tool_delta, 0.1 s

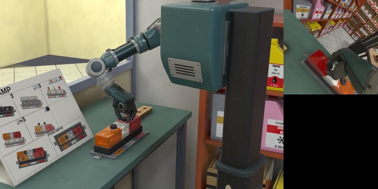R -67 547 1423, 1 100 0, 97 -1 -22, 18, tips 14 31 124, 24 63 125, 6 65 126, -10 40 64, -21 39 58. Base. Camera 636, 0 30 95, 100 0 0

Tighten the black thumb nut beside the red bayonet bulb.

R501499499501500559484t503517495i498490497m499488496r500500497l501501498
